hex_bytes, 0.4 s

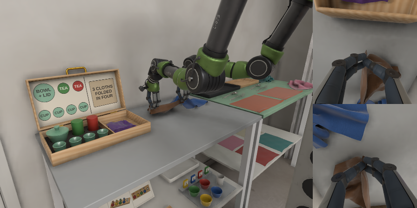R 153 362 1148, 1 100 -1, 60 -2 -80, 0, tips 0 -7 146, 12 5 147, -12 5 146. L -24 361 1015, 1 100 -1, -60 1 80, 0, tips 0 3 142, 12 -5 145, -12 -5 145. Base. Camera 1290, 0 32 95, 100 1 0

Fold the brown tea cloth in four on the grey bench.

81692D57C813800800FFF80080080080080080080080080080B6B55887E17FC7DAFFF800800800800800800800800800800800800
